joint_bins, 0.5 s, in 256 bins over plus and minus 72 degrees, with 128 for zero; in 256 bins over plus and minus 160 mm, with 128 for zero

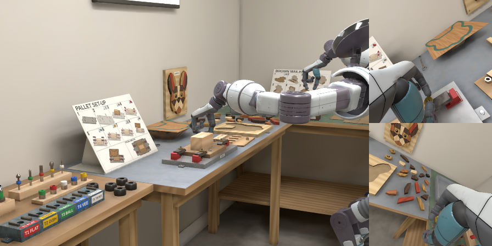R joints -27 98 89 135 81 -83 53, 569 -333 224, -1 0 -100, 100 -1 -1, 14, tips 22 34 153, 23 82 155, 8 55 93. L joints 136 93 -98 115 64 -61 44, 655 573 68, 4 2 -100, -96 -26 -5, 5, tips 24 -40 133, 27 -75 136, 9 -55 79. Torso joints 287. Base. Camera -806 2355 555, 65 -74 -18, -75 -66 -1

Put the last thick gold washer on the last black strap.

128 128 128 128 128 128 128 30 128 128 128 128 128 128 128 128 128 127 128 128 128 127 129 128 0 128 128 128 128 128 128 128 128 128 128 128 128 128
